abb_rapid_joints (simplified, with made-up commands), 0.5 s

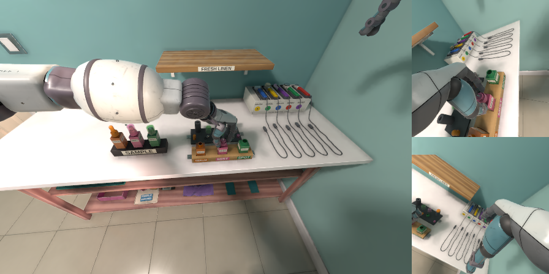R joints 46 108 14 115 103 -76 29, 557 -463 464, 0 0 -100, 100 0 0, 119, tips 21 -14 152, 30 130 154, 6 130 155. L joints 126 30 -101 119 65 -52 47, 611 -114 101, -1 0 -100, -61 79 1, 32, tips 21 -32 153, 34 -84 155, 9 -84 154. Torso joints 401. Base. Head -5 45. Camera 229 -7 513, 70 -7 -71, -10 -100 0
T_ROB_R: MoveAbsJ [46.2,108.5,14.5,114.8,103.0,-76.5,28.9], v10, fine, tool0;
T_ROB_R: g_MoveTo 119.0;
T_ROB_R: Set_thumb [21.3,-13.6,151.9];
T_ROB_R: Set_index [29.9,129.6,153.6];
T_ROB_R: Set_middle [5.7,130.3,154.5];
T_ROB_L: MoveAbsJ [125.8,30.4,-101.4,118.8,64.7,-51.7,46.5], v10, fine, tool0;
T_ROB_L: g_MoveTo 32.4;
T_ROB_L: Set_thumb [21.2,-31.6,153.2];
T_ROB_L: Set_index [33.5,-84.5,154.6];
T_ROB_L: Set_middle [8.7,-84.2,154.2];
Set_torso [400.5];
Set_base [0.0,0.0,0.0];
Set_head [-5.5,45.2];

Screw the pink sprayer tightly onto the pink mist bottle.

T_ROB_R: MoveAbsJ [46.1,108.3,14.2,115.0,102.7,-76.4,29.0], v10, fine, tool0;
T_ROB_L: MoveAbsJ [123.5,20.0,-99.0,120.7,52.7,-89.0,103.0], v100, fine, tool0;
T_ROB_L: Set_thumb [21.0,-31.5,153.2];
T_ROB_L: Set_middle [8.7,-84.0,154.2];
Set_torso [403.2];
Set_base [-0.1,0.0,0.0];
